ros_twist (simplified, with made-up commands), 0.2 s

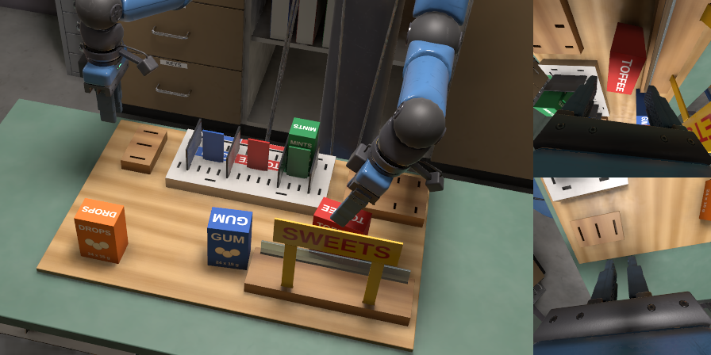R 601 -220 154, 0 0 -100, 96 29 0, 20. L 573 257 147, 3 -38 -93, 100 9 0, 74. Base. Camera 1453 538 1078, -64 -32 -70, -49 87 5

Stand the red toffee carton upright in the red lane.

right_twist: {linear: {x: 0.000, y: 0.000, z: 0.000}, angular: {x: 0.00, y: 0.00, z: 0.00}}
right_gripper: {position: 0.020}
left_twist: {linear: {x: 0.003, y: -0.012, z: -0.089}, angular: {x: 0.00, y: 0.00, z: 0.00}}
left_gripper: {position: 0.074}
cmd_vel: {linear: {x: 0.000, y: 0.000}, angular: {z: 0.00}}
